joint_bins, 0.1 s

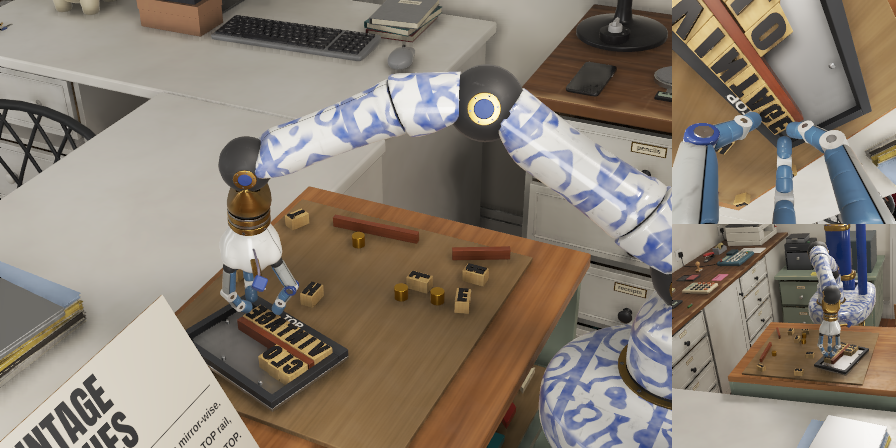R joints -4 50 23 66 -27 64 19, 651 148 64, 12 -8 -99, 97 20 10, 25, tips 0 -38 147, 10 6 147, -10 6 147. Torso joints 507. Base. Camera -111 1139 988, 44 -72 -54, -87 -50 -5

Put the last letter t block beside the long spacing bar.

138 130 134 127 120 130 80 44 128 128 128 128 128 128 128 128 128 128 128 128 128
